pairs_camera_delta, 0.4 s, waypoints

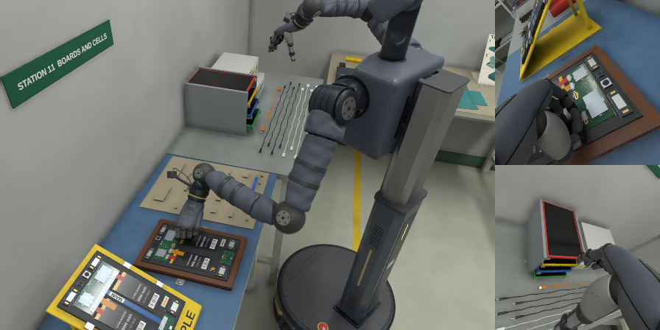R 132 -429 1437, -4 79 61, -67 -47 57, 96, tips 15 -12 123, 21 106 124, 4 106 125, -13 107 122, -28 104 102. L -214 233 1225, -19 76 62, 25 -57 78, 0, tips 18 -38 105, 19 -51 107, 6 -44 66, -10 -42 59, -22 -40 54. Base. Camera 957, 5 -79 -61

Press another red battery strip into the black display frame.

R: position x=+1 y=-1 z=+0 | L: position x=+0 y=+0 z=+0 rotation rx=+0.3 ry=-0.5 rz=-0.4 grip=+12 thumb thumb_x=+0 thumb_y=+9 thumb_z=+2 index index_x=-2 index_y=-17 index_z=+1 middle middle_x=+0 middle_y=+1 middle_z=+5 ring ring_x=+0 ring_y=+1 ring_z=+6 little little_x=+1 little_y=+1 little_z=+5 | base forward=+0 left=+0 turn_left=+0.0
